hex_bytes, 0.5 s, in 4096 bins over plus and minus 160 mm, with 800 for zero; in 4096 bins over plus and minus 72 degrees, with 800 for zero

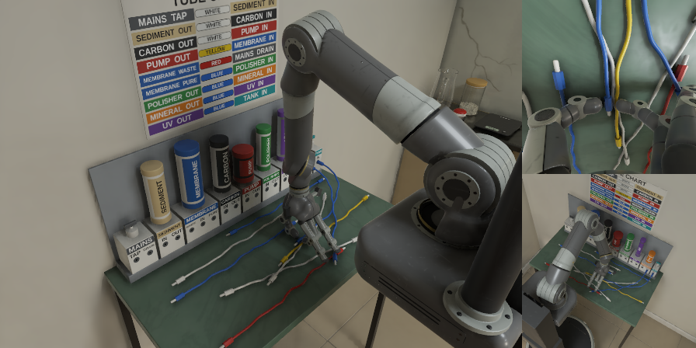R 126 843 906, 7 99 -8, 66 -11 -74, 21, tips 0 -23 158, 30 121 160, 0 21 160, -30 125 157. Base. Camera 1715, 0 55 84, 100 0 0

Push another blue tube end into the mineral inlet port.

8A87B37E87FD8027EBDF080080C7F38007ED8128007F77F4800800800800800800
